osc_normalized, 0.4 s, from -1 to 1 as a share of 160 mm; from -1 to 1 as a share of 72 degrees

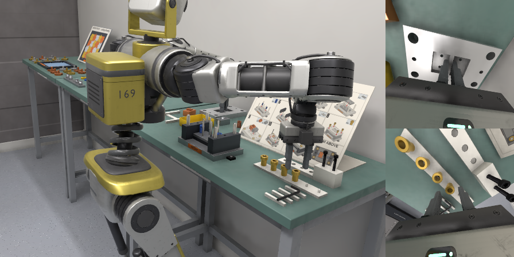R 368 -278 60, 0 0 -100, 90 -44 0, 41. L 590 381 24, 1 0 -100, 100 7 1, 8. Base. Camera -421 -959 488, 51 80 -32, 85 -52 4

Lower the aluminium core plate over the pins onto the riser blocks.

[0.000, 0.000, 0.000, 0.000, 0.000, 0.000, 0.26, 0.002, 0.000, 0.061, 0.000, 0.000, 0.000, 1.00, 0.000, 0.000, 0.000]
